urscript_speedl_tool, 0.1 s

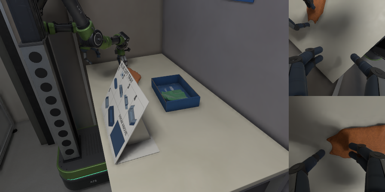R -202 592 1424, 3 100 -5, 56 -5 -83, 56, tips 0 -37 145, 12 36 147, -12 36 147. L -403 512 1370, 34 93 15, -59 34 -74, 66, tips 0 42 146, 12 -41 146, -12 -41 147. Base. Camera 625, -2 53 85, 100 4 0

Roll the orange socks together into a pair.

speedl(in_tool([0.008, 0.003, 0.033, 0.04, 0.01, 0.00]), a=5) # right
rq_move(142) # right
set_thumb([0.000, 0.000, 0.000]) # right
set_index([0.000, 0.000, 0.000]) # right
set_middle([0.000, 0.000, 0.000]) # right
speedl(in_tool([0.000, 0.000, 0.000, 0.00, 0.00, 0.00]), a=5) # left
rq_move(120) # left
set_thumb([0.000, 0.000, 0.000]) # left
set_index([0.000, 0.000, 0.000]) # left
set_middle([0.000, 0.000, 0.000]) # left
set_base([0.000, 0.000, 0.00])
